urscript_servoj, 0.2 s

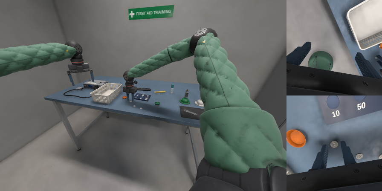R joints -46 137 29 99 120 -61 87, 797 -396 25, 0 0 -100, -82 -57 0, 32. L joints 107 11 -91 68 -76 98 -122, 893 -91 218, 0 0 -100, 0 -100 0, 110. Torso joints 503. Camera 138 -57 441, 72 -52 -46, -58 -81 0
servoj([-0.8010, 2.3932, 0.5043, 1.7280, 2.0883, -1.0692, 1.5101]) # right
rq_move(180) # right
servoj([1.8588, 0.1919, -1.5842, 1.1825, -1.3304, 1.7100, -2.1362]) # left
rq_move(0) # left
set_torso([0.503])

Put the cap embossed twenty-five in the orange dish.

servoj([-0.8120, 2.3935, 0.5005, 1.7317, 2.0804, -1.0541, 1.5152]) # right
